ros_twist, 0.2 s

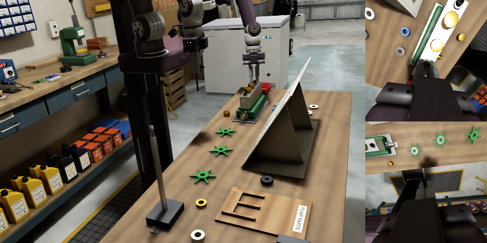R 279 -249 1078, 0 0 -100, 8 -100 0, 5. L 392 99 931, 6 -19 -98, -96 -29 -1, 15. Base. Camera 777 -1277 1385, -45 80 -40, 89 45 -11

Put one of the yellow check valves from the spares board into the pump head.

right_twist: {linear: {x: 0.000, y: 0.000, z: 0.000}, angular: {x: 0.00, y: 0.00, z: 0.00}}
right_gripper: {position: 0.000}
left_twist: {linear: {x: 0.000, y: 0.005, z: 0.000}, angular: {x: 0.00, y: 0.00, z: 0.00}}
left_gripper: {position: 0.026}
cmd_vel: {linear: {x: 0.000, y: 0.000}, angular: {z: 0.00}}
